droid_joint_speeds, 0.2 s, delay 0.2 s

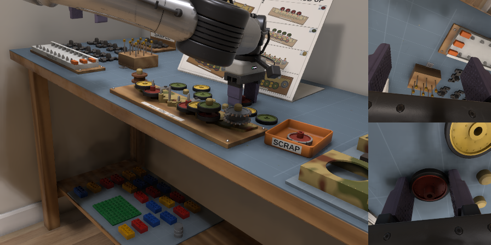R joints 62 55 -70 80 75 -85 -56, 567 -424 13, 0 0 -100, -98 20 0, 48. L joints 88 21 -84 108 90 -96 87, 448 18 180, 0 0 -100, 0 100 0, 94. Torso joints 352. Base. Camera -296 -889 323, 74 56 -37, 61 -79 4

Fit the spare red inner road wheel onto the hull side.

[0.03, 0.28, 0.08, 0.76, 0.09, -0.23, 0.46, 0.59, 0.00, 0.01, 0.00, 0.01, 0.00, 0.00, 0.00, 0.00, -0.001, 0.000, 0.000, 0.00]
